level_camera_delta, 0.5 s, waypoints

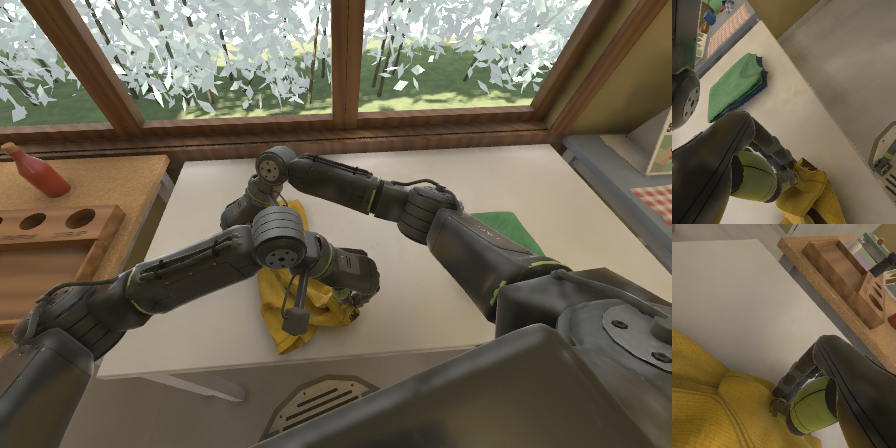R -205 531 351, 0 100 -1, -94 0 -34, 0, tips 14 32 124, 17 46 124, 5 46 124, -13 47 122, -27 49 109. L 33 479 192, 0 100 0, -100 0 -9, 0, tips 15 -37 125, 21 -52 126, 5 -52 126, -12 -48 122, -28 -49 109. Base. Head -20 52. Camera 546, 0 79 61, 100 0 0

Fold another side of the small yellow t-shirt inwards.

R500494501500500500500t503518495i502490496m500496498r500500500l500501500 L500500500500500500500t505463480i498521490m500510495r500500500l500500500 B500500500
